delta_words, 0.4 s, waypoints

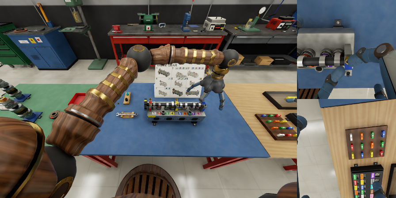R 859 432 240, 0 100 0, 79 0 61, 195, tips 0 -110 179, 145 0 158, 0 110 179, -146 0 158. L 374 508 454, 1 100 1, 72 -1 70, 14, tips 0 17 162, 116 0 177, 0 -17 161, -115 0 177. Base. Head 10 48. Camera 688, 0 75 66, 100 0 0

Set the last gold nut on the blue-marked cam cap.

R left 1 up 1 tipaway 0i500500500m500499500r500500500 L left 91 up 20 away 21 tipaway 0 open 9t500504501i524500485m500497501r472500482 B500500500
